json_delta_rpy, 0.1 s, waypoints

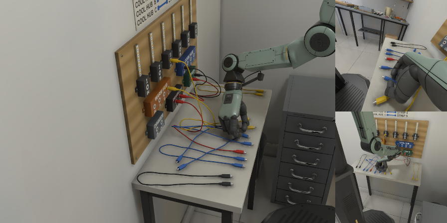R 332 136 10, -35 -8 -93, -14 99 -3, 7, tips 22 37 129, 24 75 131, 8 52 89, -14 49 80. Base. Camera -223 1052 780, 61 -59 -53, -72 -69 -6

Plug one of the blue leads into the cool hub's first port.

{"arm": {"position": {"x": -2.7, "y": 4.5, "z": -10.9}, "rotation": {"roll": -0.1, "pitch": 0.0, "yaw": -1.5}, "grip": 0.07, "thumb": {"thumb_x": 0.1, "thumb_y": -0.2, "thumb_z": -0.9}, "index": {"index_x": 0.0, "index_y": 0.0, "index_z": -0.1}, "middle": {"middle_x": -0.3, "middle_y": 0.2, "middle_z": -0.7}, "ring": {"ring_x": 0.0, "ring_y": -0.1, "ring_z": -1.2}}, "base": {"forward": 1.0, "left": 0.0, "turn_left": 0.0}}
